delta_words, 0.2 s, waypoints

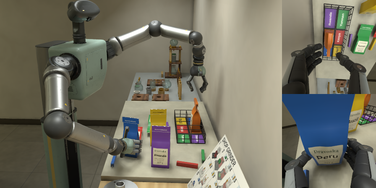R -59 756 1387, 29 42 86, 95 0 -32, 75, tips 0 -51 145, 23 41 147, 0 41 147, -23 42 147. L 330 547 1684, 0 100 0, -100 0 6, 38, tips 0 29 145, 23 -27 147, 0 -27 147, -23 -27 146. Base. Camera 821, 0 32 95, 100 1 0

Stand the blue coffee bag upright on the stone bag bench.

R left 2 down 1 tipaway 0 open 1t500499500i500501500m500501500r500501500 L up 1 open 1t500500500i500500500m500500500r500500500 B500500500
